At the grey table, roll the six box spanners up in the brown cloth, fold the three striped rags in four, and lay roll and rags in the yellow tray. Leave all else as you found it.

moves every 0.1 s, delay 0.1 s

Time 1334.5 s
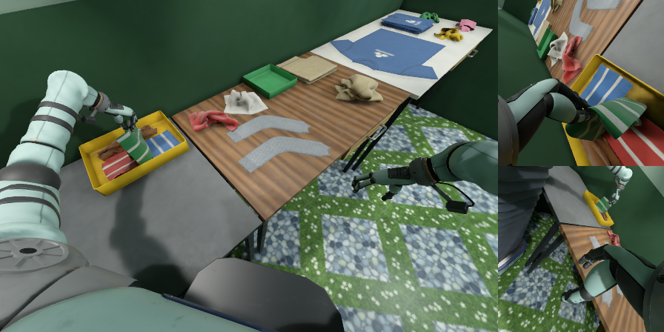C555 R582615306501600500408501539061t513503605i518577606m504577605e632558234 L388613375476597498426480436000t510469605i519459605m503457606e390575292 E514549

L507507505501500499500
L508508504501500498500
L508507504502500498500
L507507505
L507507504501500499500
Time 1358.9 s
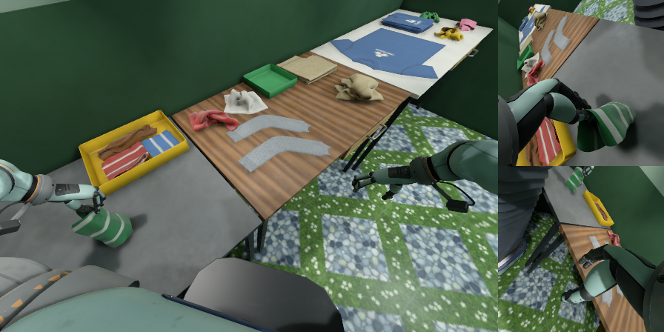C555 R582614307501600500408501539061t513503605i518577606m504577605e632558234 L394615297483598486424478438000t510468605i519459605m503457606e376580220 E514549

L510508507
L510508507500500501500
L510509506500500501500
L509509506499500501500
L509508507
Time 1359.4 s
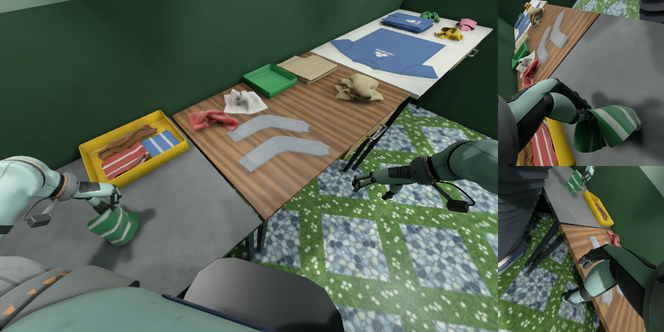C555 R582614306501600500408501539061t513503605i518577606m504577605e632558234 L399620301481597485425476439000t510468605i519460605m503457606e376582224 E514549

L510508508500500501500
L510509507
L510508507e504510510
L510507507e505510510
L510507507500500500500e504509510
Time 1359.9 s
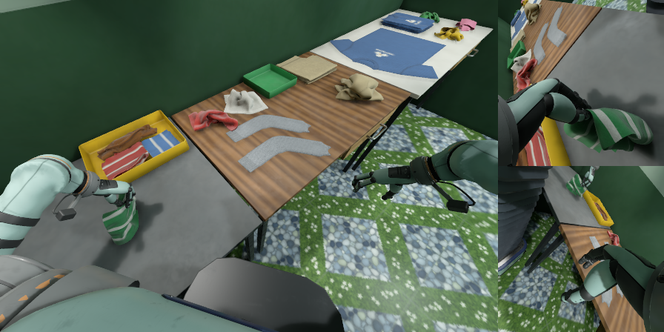C555 R582614306501600500408501539061t513503605i518577606m504577605e632558234 L405626305480597484425474439000t510468605i519460605m503457606e377586230 E514549

L511507507
L511507508
L510507508
L510507507
L511507507
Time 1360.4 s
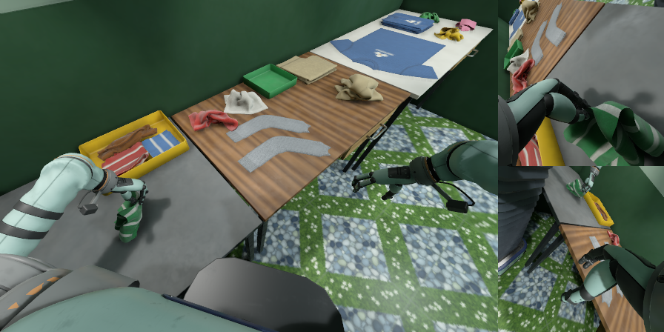C555 R582614306501600500408501539061t513503605i518577606m504577605e632558234 L410631310480597483425474439000t510468605i519460605m503457606e379590236 E514549

L510507508
L510507508
L511506508
L511506508501500499500
L511505508
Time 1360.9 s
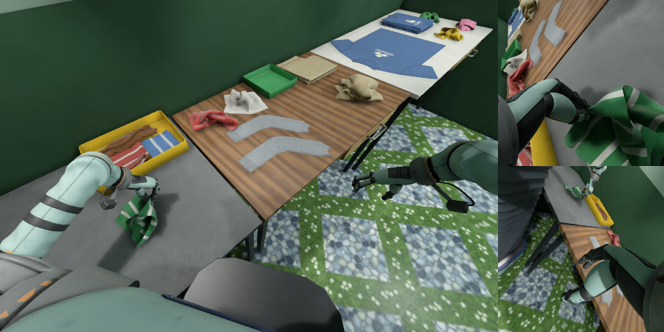C555 R582614306501600500408501539061t513503605i518577606m504577605e632558234 L416635315480597484425474439000t510468605i519460605m503457606e381594242 E514549

L511504508502500498500e509511507
L511504508502500498500e510512506
L511504508502500498500
L511504508502500498500
L511504508502500498500
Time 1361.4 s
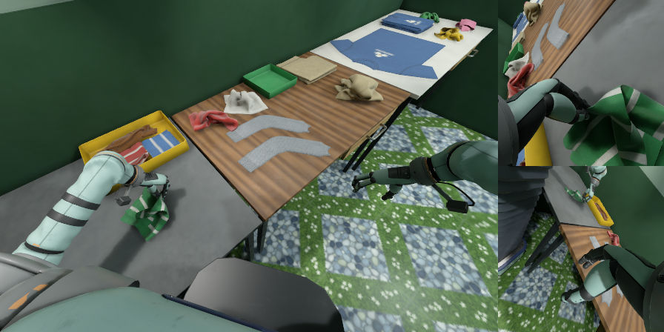C555 R582614306501600500408501539061t513503605i518577606m504577605e632558234 L423639320483598486424478438000t510468605i519460605m503457606e385599246 E514549

L510503508502500498500
L509503506502500498500
L507502504
L504500503
L502499501
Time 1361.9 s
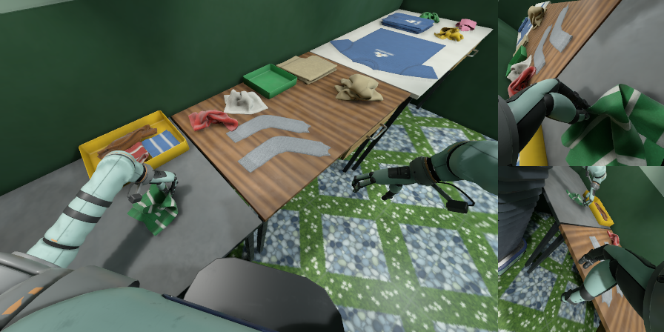C555 R582614306501600500408501539061t513503605i518577606m504577605e632558234 L428641324486598489424482438000t510468605i519460605m503457606e389603249 E514549

hold
L500499499
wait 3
L499499499
hold
hold
L500500500501500499500
L500501500
L501503500502500498500
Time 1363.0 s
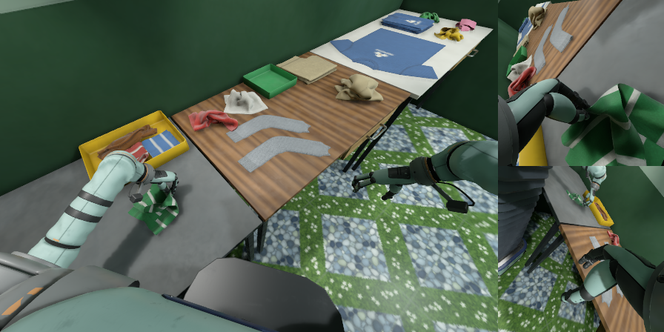C555 R582614306501600500408501539061t513503605i518577606m504577605e632558234 L428641325487599489424483438000t510468605i519460605m503457606e389603249 E514549

L502504501503500497500
L502504501503500497500
L501504500502500497500
L501503500502500498500
L501502500502500498500
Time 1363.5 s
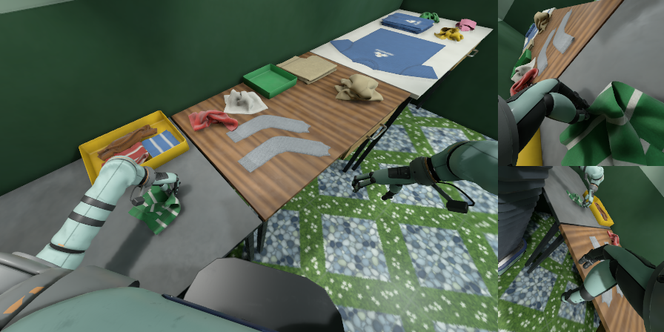C555 R582614306501600500408501539061t513503605i518577606m504577605e632558234 L429644325492599493423489437000t510468605i519459605m503457606e392606247 E514549

hold
hold
hold
L500499500t505478491i497513494m501508496
L501499500t504489495i499503498m500500498
L501499500t503507499i500486501m500488499
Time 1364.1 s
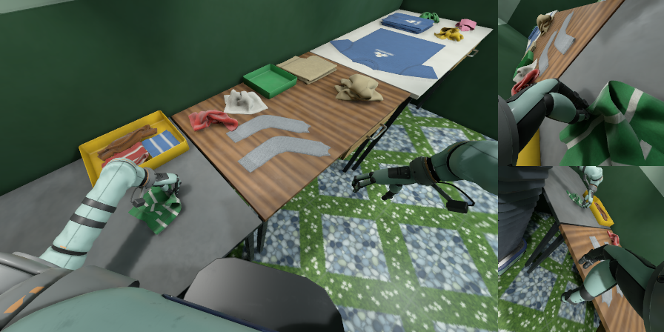C555 R582614306501600500408501539061t513503605i518577606m504577605e632558234 L429645326493600495423491437000t510468605i519460605m504457606e393607246 E514549

L501498501t503518500i499478501m500478501e503503503
L501498501t503521500i500477500m500481500e503503503
L502499500t501515500i499485499m500487500e502501502
L502499500t500506500m500495499e501500502
Li499498500m500498500e501500502
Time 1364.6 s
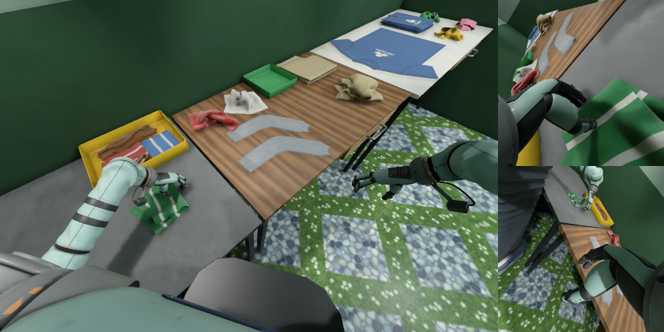C555 R582614306501600500408501539061t513503605i518577606m504577605e632558234 L430645326493600495423491437039t513487604i518435605m503435605e394607247 E514549

L500498500
hold
hold
L500497499
L500494499
L499490500501500499500
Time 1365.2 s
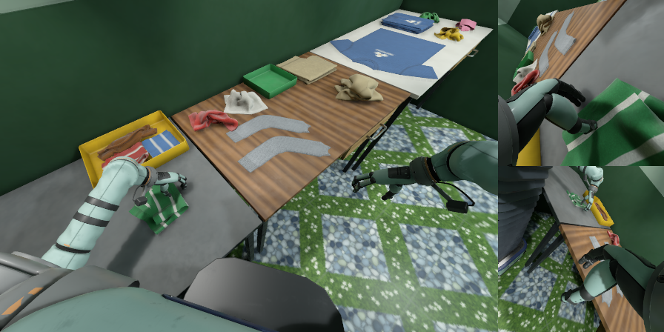C555 R582614306501600500408501539061t513503605i518577606m504577605e632558234 L430645327493600495423491437040t513487605i518434605m503434605e394607247 E514549

L499487501
L500484502501500498500
L500481505
L499478509501500498500e495494512
L499476512502500498500e496494515
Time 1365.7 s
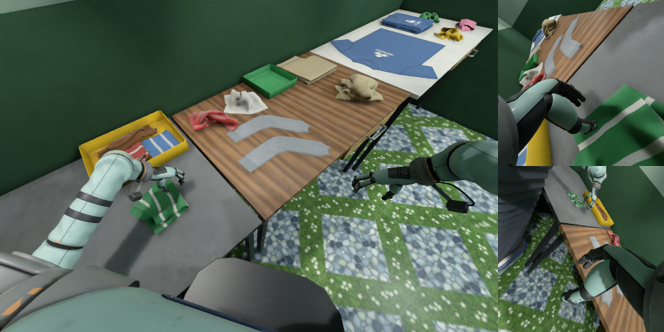C555 R582614306501600500408501539061t513503605i518577606m504577605e632558234 L430637328496600496423494437040t513487605i518434605m503434605e391604249 E514549

L500475516502500498500e495492519
L500474518e495490522
L499475517501500499500
L500478515502500498500
L500484511
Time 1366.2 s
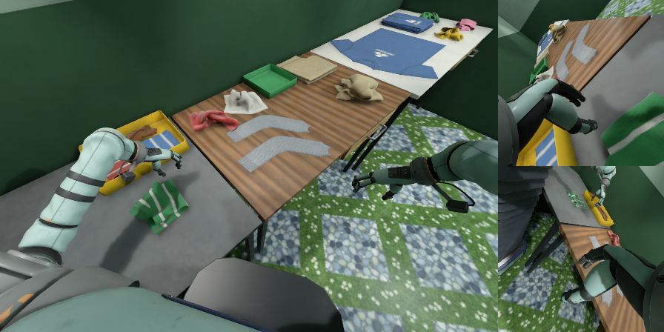C555 R582614306501600500408501539061t513503605i518577606m504577605e632558234 L430624337498600499422498437040t513487605i518434605m503434605e388599259 E514549

L499489506
L500494502
hold
L500498499
hold
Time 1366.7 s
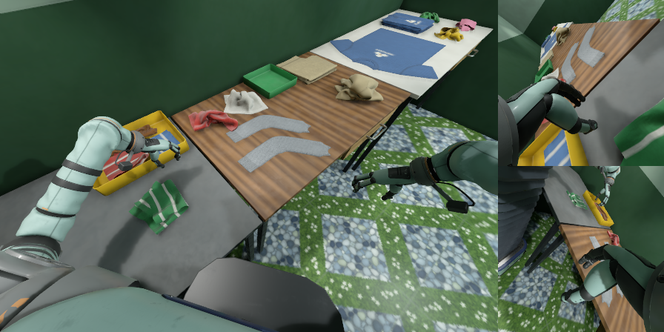C555 R582614306501600500408501539061t513503605i518577606m504577605e632558234 L430619341500600500423500437040t513487605i518434605m503434605e387597263 E514549

L499499500t500496500i500503500m500503500
L494499502i500502500m500501500
L488498504t500490498i500506499m500503499
L480499509t500499500i500501500m500501500
L472499513t500493499i500505500m500503500e500497507
L465499516t500502500i500500501m500501500e500496510
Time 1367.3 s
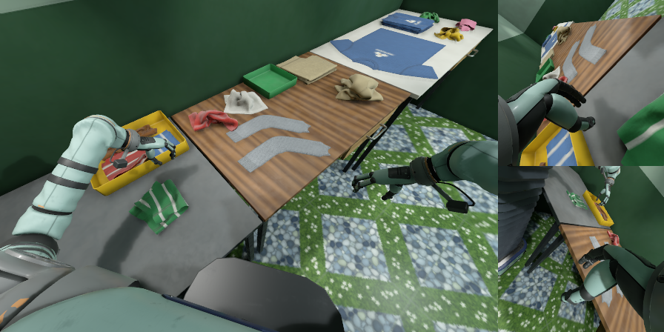C555 R582614306501600500408501539061t513503605i518577606m504577605e632558234 L423620345500600500422500437030t513481604i517438605m503437605e386596265 E514549

L462499518t500496500i500503500m500501500e499493512
L461499519t500503501i500499500m500501500e500491515
L461502519
L461505519t500503500
L462507519
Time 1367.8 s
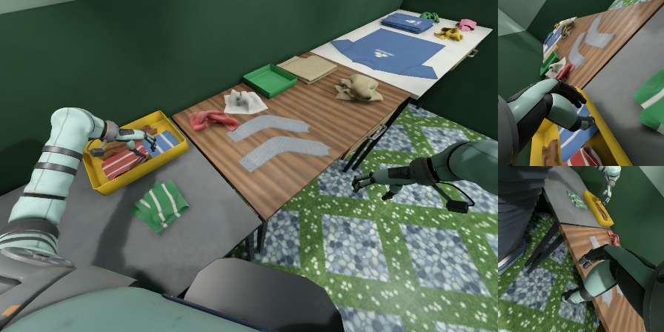C555 R582614306501600500408501539061t513503605i518577606m504577605e632558234 L402621355501600499422500437029t513481605i517439605m503439605e387591273 E514549

L464510519
L466512519
L472514516
L479517511
L488520506
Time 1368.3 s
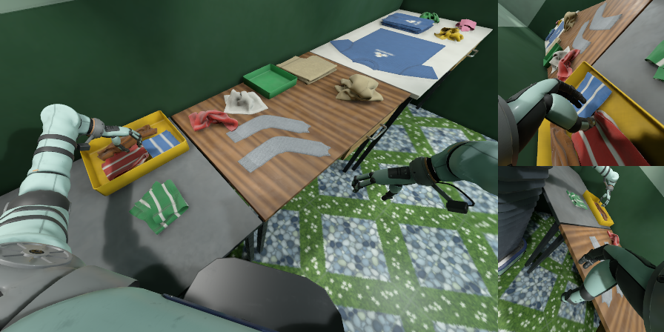C555 R582614306501600500408501539061t513503605i518577606m504577605e632558234 L385627365501600499422501437030t513482604i517439605m503439605e390586285 E514549

L496521501
L500519498
L503514496
L505508494
L506503492
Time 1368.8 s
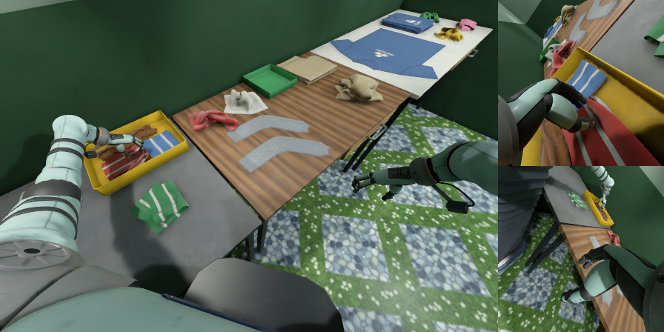C555 R582614306501600500408501539061t513503605i518577606m504577605e632558233 L382639366500600500423500437030t513482604i517439605m503439605e394586289 E514549

L507501490
L507500490
L507500491
L507501491
L507501492
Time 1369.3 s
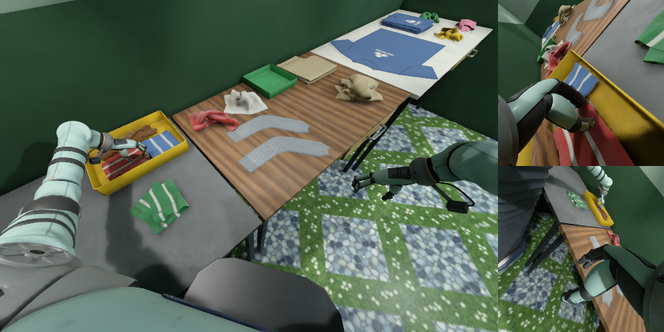C555 R582614306501600500408501539061t513503605i518577606m504577605e632558234 L386640362499600500423499437030t513482604i517439605m503439605e392591282 E514549

L506502492
L505502492
L505501493
L504500495
L502499497
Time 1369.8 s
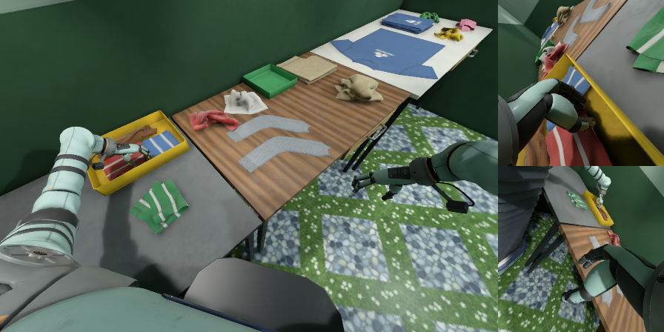C555 R582614306501600500408501539061t513503605i518577606m504577605e632558234 L389642358500600500423500437030t513482604i517439605m503439605e391595276 E514549

L501499498
hold
hold
L500493498t500503500i500497500m500497500
L500486498t500509500i500492500m500492500
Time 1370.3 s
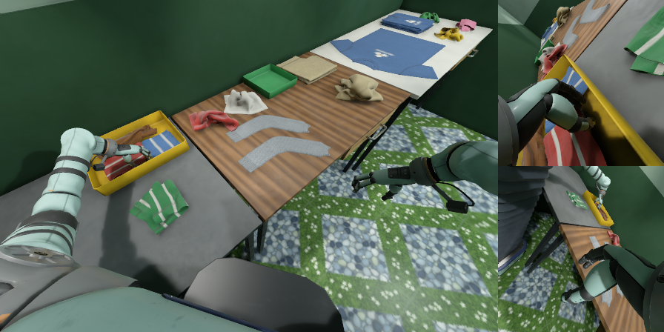C555 R582614306501600500408501539061t513503605i518577606m504577605e632558234 L389642357500600500423500437030t513482604i517439605m503439605e391595276 E514549

L500476499i500492500m500491500
L501469499m500494500
L503468496500498500500e492494495
L505471493500495500500
L507478489500491499500
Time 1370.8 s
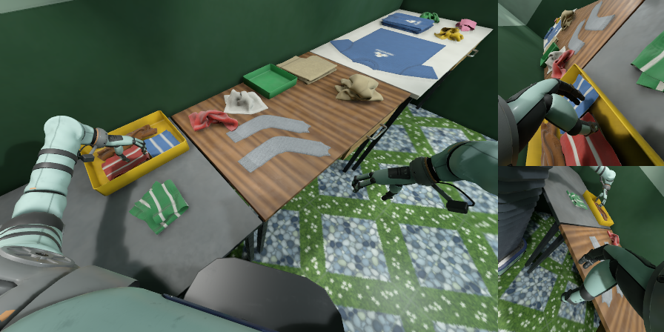C555 R582614306501600500408501539061t513503605i518577606m504577605e632558234 L390628356499600500424499435047t513491604i518431605m503430605e387592273 E514549

L509486486500487499500
L511492484500485500500
L513495482500485500500
L513495481500484499500
L513495482500484499500
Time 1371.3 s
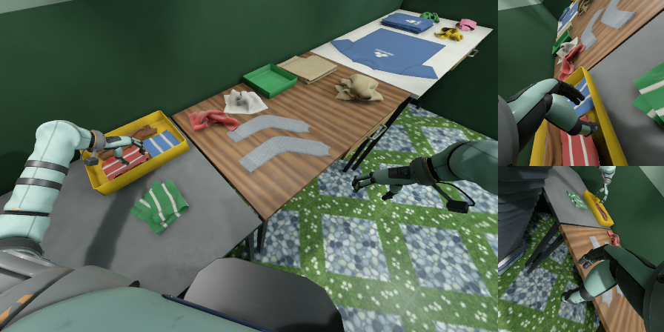C555 R582614306501600500408501539061t513503605i518577606m504577605e632558234 L396623348499600500444499417048t513491604i518431605m503430605e383593261 E514549

L513496482500484500500
L513496482500484500500e502507481
L513497483500484499500
L512498484500484499500
L511500485500484500500
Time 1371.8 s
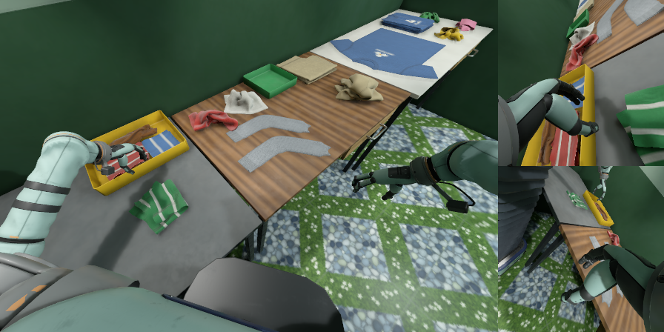C555 R582614306501600500408501539061t513503605i518577606m504577605e632558234 L403621339500600500473500404048t513491604i518431605m503430605e383596248 E514549

L510502485499484500500
L510502486499484500500
L509503486500484500500
L509503486500484500500e512513492
L510503486500484500500
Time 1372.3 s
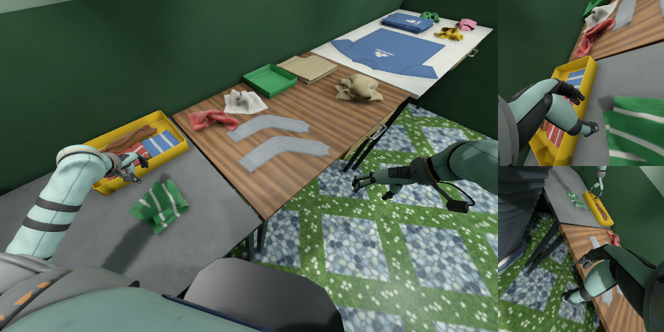C555 R582614306501600500408501539061t513503605i518577606m504577605e632558234 L409623331500600500504500400048t513491604i518431605m503430605e385600241 E514549

L510502486500484500500
L509503486500484500500
L508502487500485500500
L507501489500487500500
L506501492500491500500
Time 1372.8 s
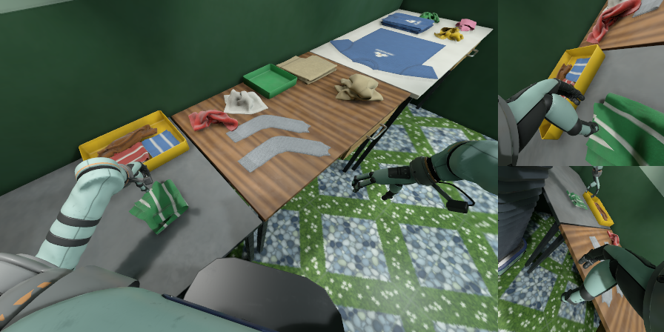C555 R582614306501600500408501539061t513503605i518577606m504577605e632558234 L414625324500600500533500406048t513491604i518431605m503430605e393607238 E514549

L504501495500494500500
L501500497
hold
hold
hold
L501499500
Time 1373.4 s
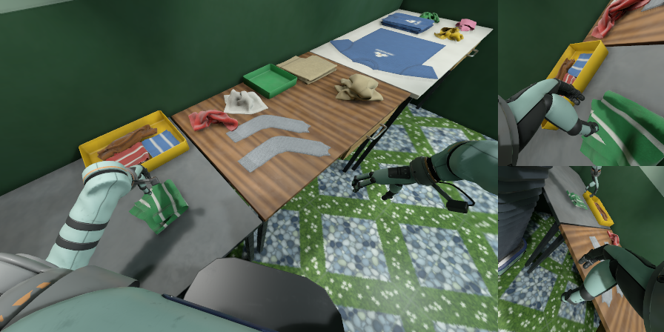C555 R582614306501600500408501539061t513503605i518577606m504577605e632558234 L415626322500600500541500409048t513491604i518431605m503430605e396609237 E514549

L502499501 B500500502
L503499502 B500500505
L504499503500501500500 B500500507
L506499504500502500500 B500500509
L508498505500503500500 B500500511
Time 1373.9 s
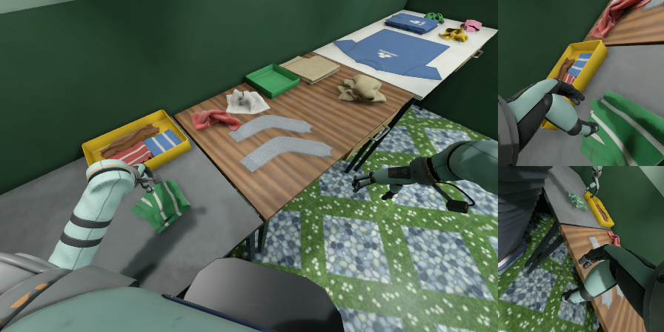C555 R582614307501600500408501538061t513503605i518577606m504577605e632558234 L416626324500600500540500408048t513491604i518431605m503430605e397610239 E514549

L509498506500503500500 B500500513
L510499507500503500500 B500500515
L512499508500503499500 B500500517
L513499508500503499500 B500500519
L514498509500504500500 B500500520
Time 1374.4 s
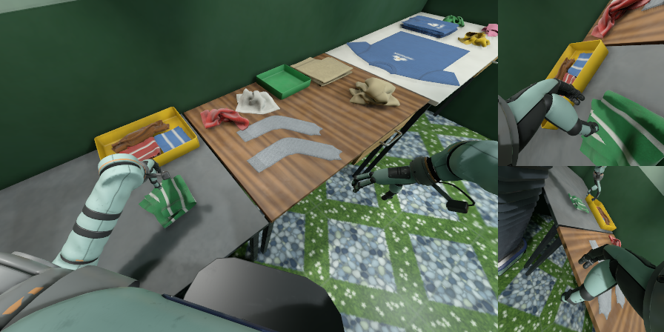C554 R582617309501600500408501538061t513503605i518577606m504577605e632560236 L422628330500600500535500406048t513491604i518431605m503430605e399614247 E514549

L515498509500504500500 B500500521
L516499509500504500500 B500500521
L516499509500504500500 B500500522
L517498509500505500500 B500500523
L517498509501505499500 B500500523
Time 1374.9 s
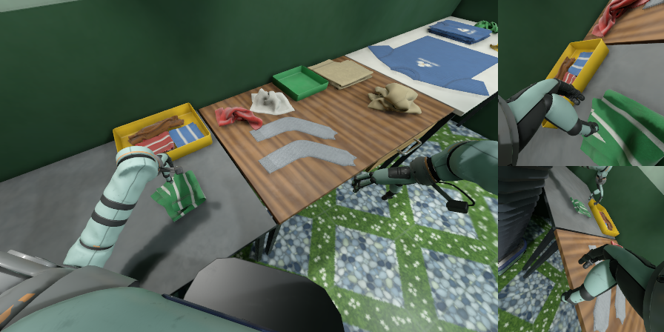C555 R577619308501600500407501537061t513503605i518577606m504577605e628563235 L426631333499600499528500404048t513491604i518431605m503430605e398618253 E514549

L517499509501504499500 B500500523
L517499508500504500500 B500500523
L517498508500504500500 B500500522
L516498507500504500500 B500500521
L515499506500504500500 B500500520
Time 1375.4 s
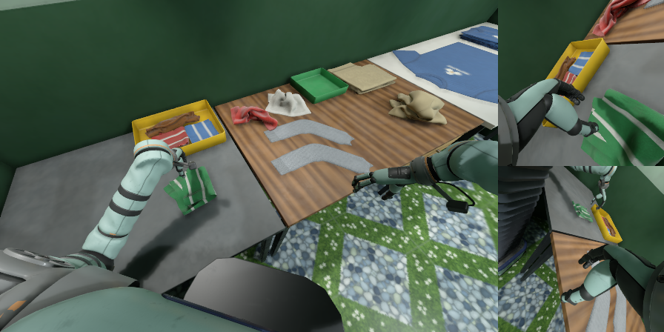C554 R582613308501600500408501539061t513503605i518577606m504577605e632556235 L441624340500600500519500402048t513491604i518431605m503430605e407612263 E514549

L515499506500504499500 B500500519
L514498505500504499500 B500500517
L512498504501503500500 B500500516
L510499503501502500500 B500500514
L509499503500502500500e502498508 B500500512
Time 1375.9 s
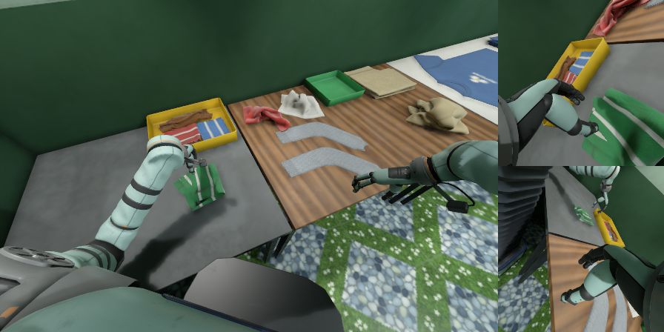C555 R576616309501600500407501537061t513503605i518577606m504577605e627559237 L443627342500600500513500401048t513491604i518431605m503430605e405616266 E514549

L508498502500502500500 B500500510
L506498501500502500500 B500500508
L504499501 B500500506
hold
hold
